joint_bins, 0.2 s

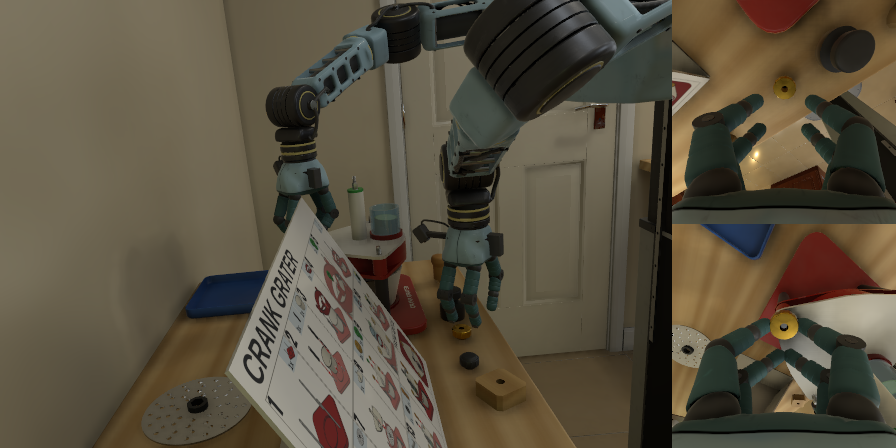R joints 90 9 -115 62 -78 69 19, 548 -49 155, 0 0 -100, -84 -54 0, 23, tips 19 -20 131, 19 20 131, -19 7 127, -19 -6 126. L joints 76 31 -119 116 -120 65 -33, 304 86 55, -1 0 -100, -63 -78 0, 42, tips 18 29 131, 19 -29 131, -19 -29 131, -19 29 131. Torso joints 807. Base. Camera 485 810 414, 2 -96 -27, -99 1 -10

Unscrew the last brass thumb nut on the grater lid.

129 136 129 139 124 127 44 20 128 128 128 128 128 128 128 128 128 128 128 128 128 128 128 128 128 128 128 96 128 128 128 128 128 128 128 128 128 128 128 128 128 128 128 128
